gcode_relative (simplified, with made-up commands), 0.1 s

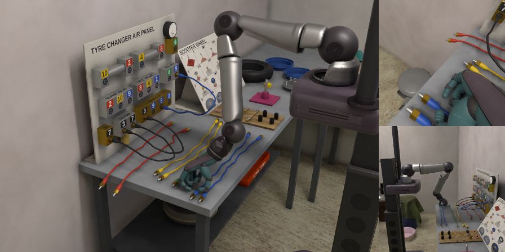R 378 301 800, -15 35 -93, 97 24 -7, 12, tips 18 28 106, 18 66 108, 6 44 74, -10 40 66, -22 40 59. Base. Camera -173 1310 1616, 44 -78 -45, -87 -50 1

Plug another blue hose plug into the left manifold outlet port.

G91 G1 X-7.1 Y-1.3 Z4.6 A0.7 B-0.2 C0.0 S11.9
